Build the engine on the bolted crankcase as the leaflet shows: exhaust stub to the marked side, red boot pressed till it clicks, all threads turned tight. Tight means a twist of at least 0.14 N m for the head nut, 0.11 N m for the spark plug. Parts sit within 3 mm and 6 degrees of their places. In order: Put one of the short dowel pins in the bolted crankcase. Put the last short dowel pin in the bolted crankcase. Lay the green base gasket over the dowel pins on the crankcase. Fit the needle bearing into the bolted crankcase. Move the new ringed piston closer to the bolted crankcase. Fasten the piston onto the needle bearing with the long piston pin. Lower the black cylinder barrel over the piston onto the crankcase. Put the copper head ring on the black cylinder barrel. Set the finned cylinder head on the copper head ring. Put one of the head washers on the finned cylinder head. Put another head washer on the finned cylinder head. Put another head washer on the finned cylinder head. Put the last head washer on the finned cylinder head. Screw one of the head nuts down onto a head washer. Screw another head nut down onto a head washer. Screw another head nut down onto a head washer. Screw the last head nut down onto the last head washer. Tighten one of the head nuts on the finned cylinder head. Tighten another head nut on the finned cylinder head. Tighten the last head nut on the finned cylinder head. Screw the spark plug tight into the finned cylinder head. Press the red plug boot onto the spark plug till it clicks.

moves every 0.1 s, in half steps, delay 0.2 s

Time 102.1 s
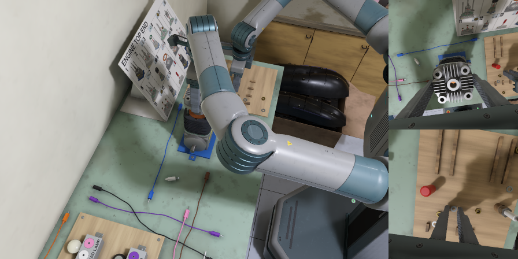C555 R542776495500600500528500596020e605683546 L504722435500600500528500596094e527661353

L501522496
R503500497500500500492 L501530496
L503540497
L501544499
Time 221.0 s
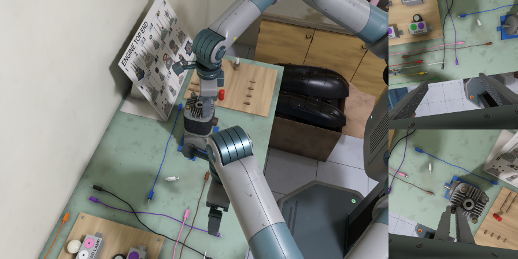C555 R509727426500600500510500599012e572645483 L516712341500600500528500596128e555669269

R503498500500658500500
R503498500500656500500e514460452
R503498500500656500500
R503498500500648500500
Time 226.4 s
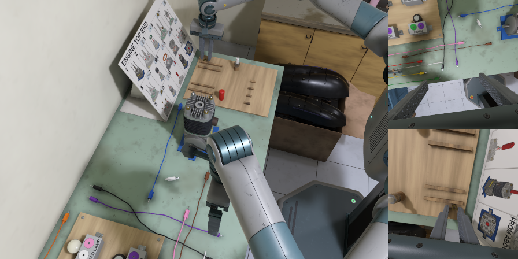C555 R513774537500600500404500528019e596685539 L516712341500600500528500596128e555669269

R500510500
R501506501
hold
R503500500
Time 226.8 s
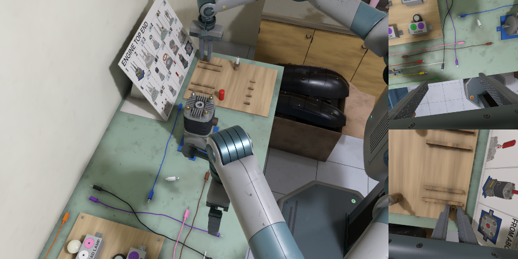C555 R512777537500600500404500529019e595687539 L516712341500600500528500596128e555669269

R503498500500500500481
hold
hold
hold
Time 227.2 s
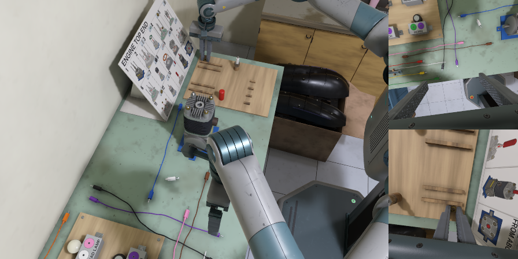C555 R512777537500600500404500529012e595687539 L516712341500600500528500596128e555669269

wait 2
R503478500
R503456494500496500500
R498424473500484500500
R494404446500466500500
R491396418500440500500
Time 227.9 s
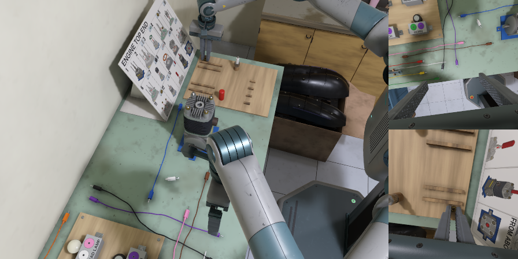C555 R512773537500600500404500528012e596684539 L516712341500600500528500596128e555669269

R485398398500420500500e479448470
R484408386500406500500e470450462
R484416380500400500500
R484422377499398499500
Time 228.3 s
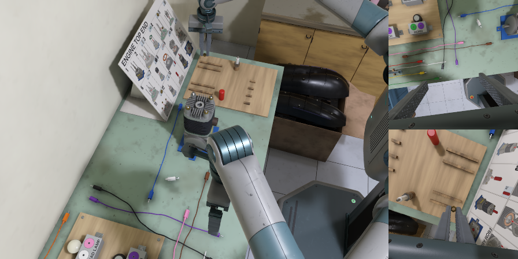C555 R510757524500600500400500494012e593675536 L516712341500600500528500596128e555669269

R482424376499398499500
R484430374499398499500
R484432371500396500500
R482436370500396500500
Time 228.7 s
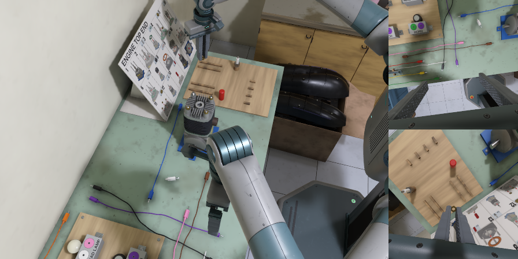C555 R507746506500600500416500446012e589670530 L516712341500600500528500596128e555669269

R484438369500396500500e450474425
R482440367500396500500
R482442367500396500500
R481444366499398501500
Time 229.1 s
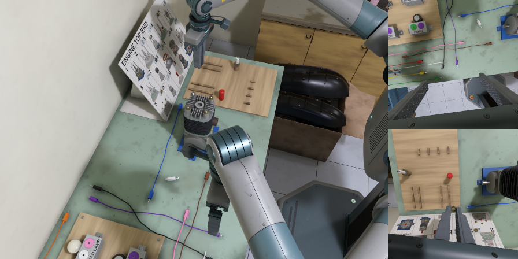C555 R504734482500600500467501406012e580664517 L516712341500600500528500596128e555669269

R481448366499404501500
R484456371499418501500
R485466384500434500500
R488482410500458500500
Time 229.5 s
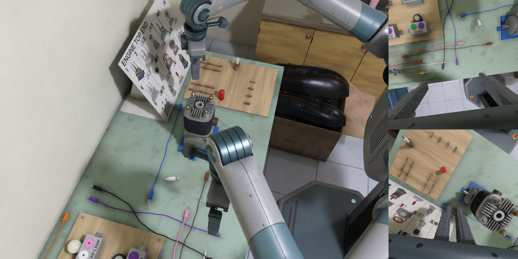C555 R500726462500600500517500402012e574662506 L516712341500600500528500596128e555669269

R493496439
R498502467
hold
hold
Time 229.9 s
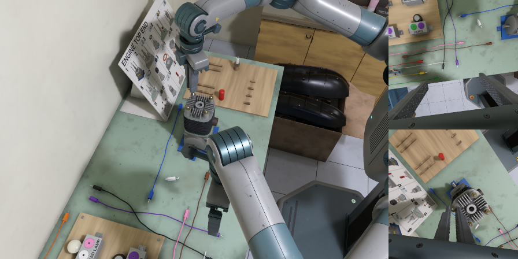C555 R498722444500600501546500411012e568662493 L516712341500600500528500596128e555669269

hold
hold
R504502501
R506506503e499502499
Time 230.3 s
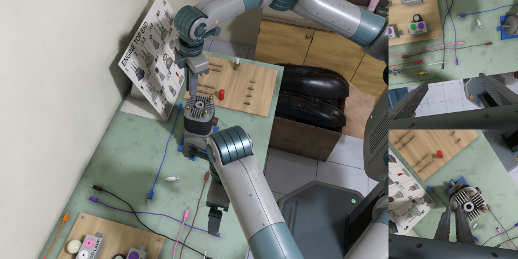C555 R498722443500600500546500411012e568662492 L516712341500600500528500596128e555669269

R504510504e499502499
R504512504
R503514503
R504514501
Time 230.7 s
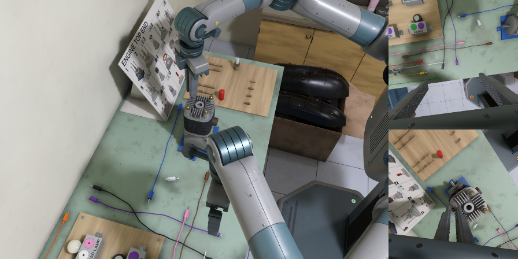C555 R498724444500600500546500411012e568662493 L516712341500600500528500596128e555668269

R504510501500502500500
R503504503500512500500
R503502503500552500500
R503502506500598500500
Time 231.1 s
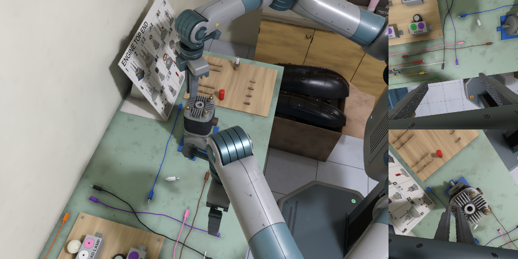C555 R498725444500600500545500410012e568662493 L516712341500600500528500596128e555668269

R501502507500632500500
R503502508500646500500e504482493
R504502507500650500500
R507502507500652500500
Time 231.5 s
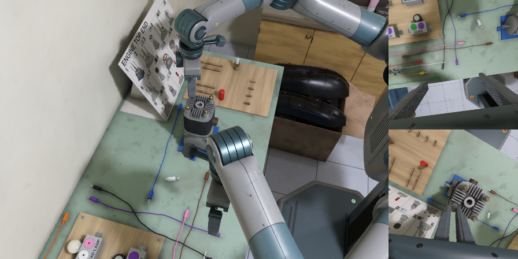C555 R498726444500600500495500400012e568661493 L516712341500600500528500596128e555669269

R507502507500652500500
R509502506500652500500
R508502503500650500500e507478493
R508502503500650500500e507474490
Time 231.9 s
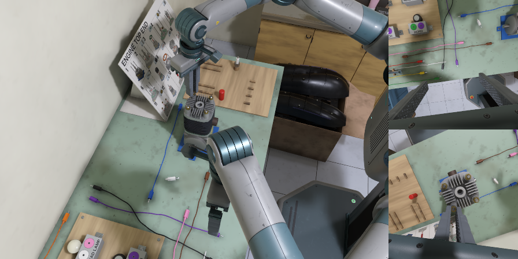C555 R498726446500600500415500448012e570657493 L516712341500600500528500596128e555669269

R510502501500650500500e507472487
R508502500500652500500e506474486
R510502499500652500500
R508502497500650500500
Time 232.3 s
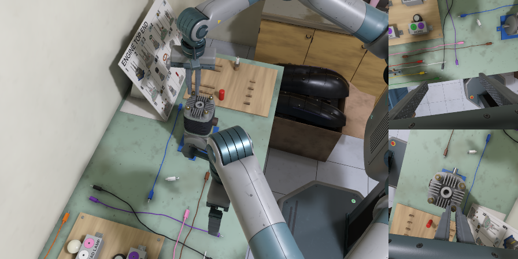C555 R499726446500600500402500519012e571653492 L516712341500600500528500596128e555668269

R507502496500650500500
R506502494500652500500e506470469
R506502494500656500500
R503502494500658500500
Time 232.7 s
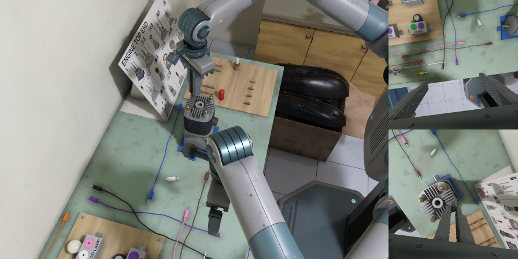C555 R500726445500600500460500592012e573647489 L516712341500600500528500596128e555669269

R501502493500658500500
R500502494500658500500
R499502496500658500500e503472452
R497502497500658500500
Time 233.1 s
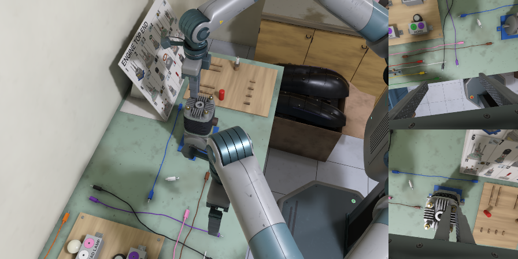C555 R500726444500600500537500593012e574642485 L516712341500600500528500596128e555669269

R497502497500658500500
R496502499500656500500
R496502501500656500500
R496500501500658500500
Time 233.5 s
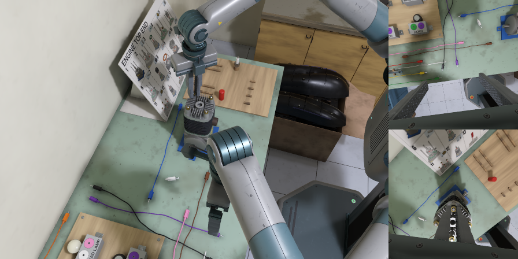C555 R500726443500600500596500529012e575637478 L516712341500600500528500596128e555669269

R497500503500636500500
R499500501500588500500
R501500501500542500500
hold
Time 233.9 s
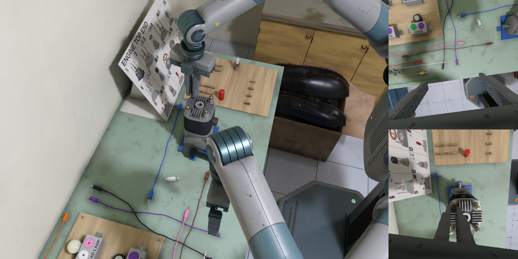C555 R498726443500600500583500444012e577632469 L516712341500600500528500596128e555669269

hold
hold
R506502500500466500510e486522523
R507502499500430500508e479546561
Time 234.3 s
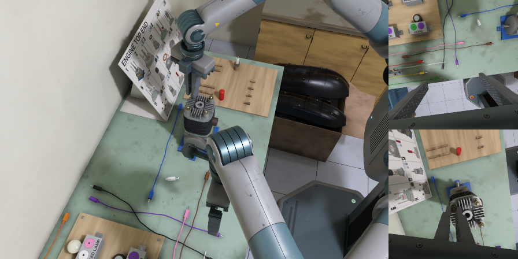C555 R498726443500600500579500439012e577632469 L516712341500600500528500596128e555669269

R507500499500388500500e474570589
R506496503500366500500
R506496506500352500500
R509496506500346500500
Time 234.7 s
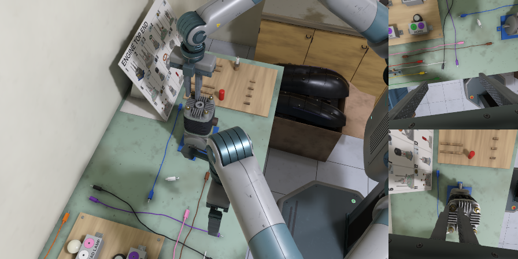C555 R499726443500600500599500485020e574640480 L516712341500600500528500596128e555669269

R510498504500344500500
R509498506500342500500
R504498507500342500500
R501498507500342500500
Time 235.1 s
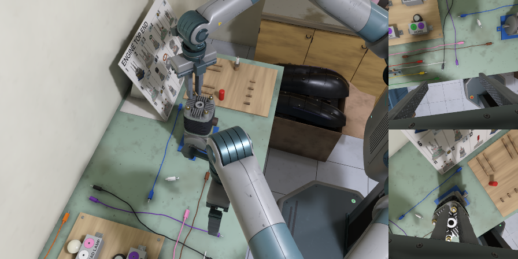C555 R500726444500600500574500567020e573646487 L516712341500600500528500596128e555669269

R500498506500346500500
R501498504500348500500
R501500504499350499500e489534511
R501500501499350499500
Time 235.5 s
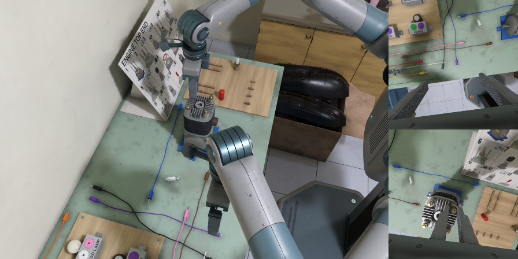C555 R500726444500600501495499600020e571652491 L516712341500600500528500596128e555669269

R500500503500350500500
R501498501499350501500
R501498501500350500500
R503498500500350500500
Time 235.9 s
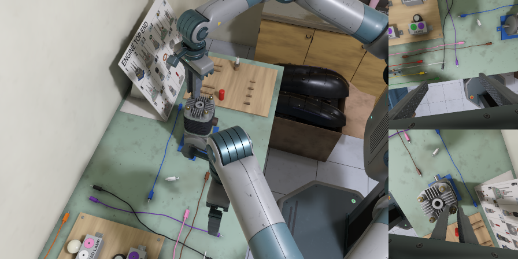C555 R499726445500600500421500562020e570656493 L516712341500600500528500596128e555668269

R503498500500352500500e493516496
R503498500500356500500
R503498500500358500500
R503498500500356500500e493518496
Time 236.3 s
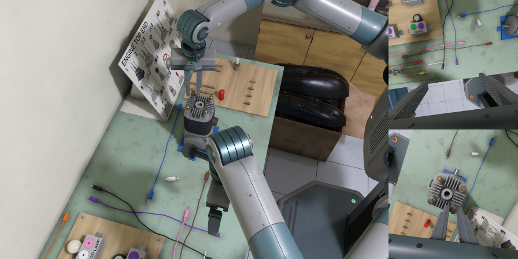C555 R499726444500600500402500482020e569660494 L516712341500600500528500596128e555669269

R503500503500354500500
R503498503500352500500
R503498503500362500500
R503498500500402500500
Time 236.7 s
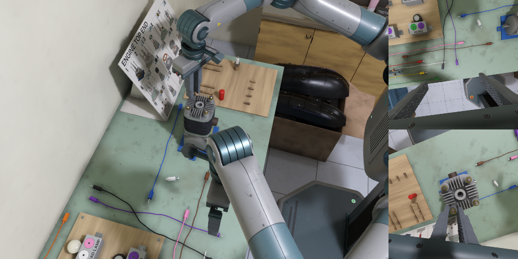C555 R499726445500600500447500416020e569662495 L516712341500600500528500596128e555669269

R503498500500456500480
R503498500500518500500
R504498501500568500500
R504498501500608500500e501482490
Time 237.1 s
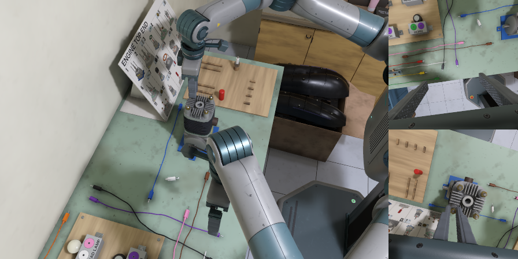C555 R499726444500600500481500402012e568664495 L516712341500600500528500596128e555669269

R504498501500632500500
R503498500500644500500
R503498500500650500500
R503498500500650500500
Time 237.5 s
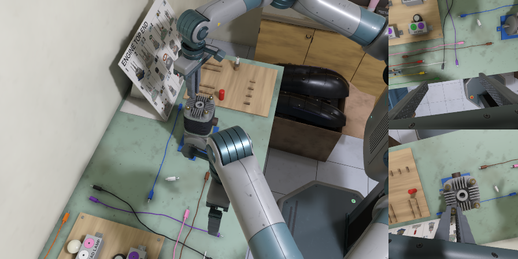C555 R499726444500600500424500435012e569661495 L516712341500600500528500596128e555669269

R503498500500650500500
R503498500500650500500
R503498500500650500500e503478486
R503498500500650500500
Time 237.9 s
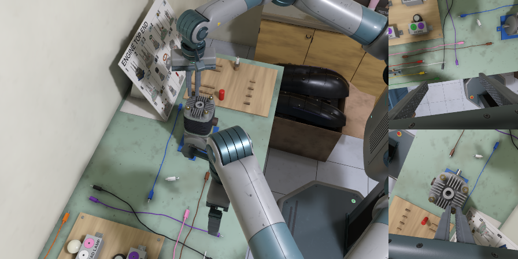C555 R499726445500600500401500514012e569658493 L516712341500600500528500596128e555669269

R503498500500650500500
R503498500501652501500
R503498500501654501500e506472480
R501498501501656501500
